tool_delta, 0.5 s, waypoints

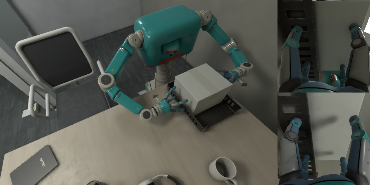R 158 662 445, 91 -2 42, 28 -71 -64, 126, tips 0 -67 125, 73 0 123, 0 73 123, -65 0 126. L 417 670 560, -91 -1 -42, 30 -71 -64, 121, tips 0 73 123, 65 0 126, 0 -61 127, -73 0 123. Camera 753, -9 79 61, 99 11 0

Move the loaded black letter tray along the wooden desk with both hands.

R549507460506494501500t500494498i500500500m500500500r492500498 L453509459505505499505t500500500i507500497m500489496
